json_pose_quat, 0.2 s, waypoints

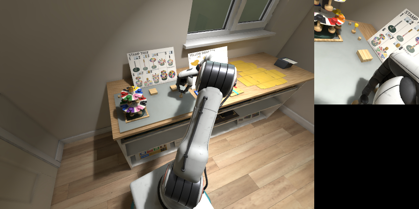R 565 -363 106, -6 9 -99, 83 55 0, 5, tips 22 48 176, 22 86 178, 9 62 100, -14 57 89, -30 56 80. Camera 14 119 688, 62 -31 -72, -44 -90 0
{"arm": {"position": [0.565, -0.363, 0.106], "rotation": [0.046, -0.472, -0.880, -0.025], "gripper": 0.005, "thumb": [0.022, 0.048, 0.176], "index": [0.022, 0.086, 0.178], "middle": [0.009, 0.062, 0.100], "ring": [-0.014, 0.057, 0.089], "little": [-0.030, 0.056, 0.080]}}

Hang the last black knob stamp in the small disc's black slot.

{"arm": {"position": [0.584, -0.317, 0.120], "rotation": [0.047, -0.448, -0.892, -0.024], "gripper": 0.000, "thumb": [0.023, 0.064, 0.171], "index": [0.025, 0.070, 0.173], "middle": [0.009, 0.062, 0.095], "ring": [-0.014, 0.057, 0.085], "little": [-0.029, 0.057, 0.077]}}
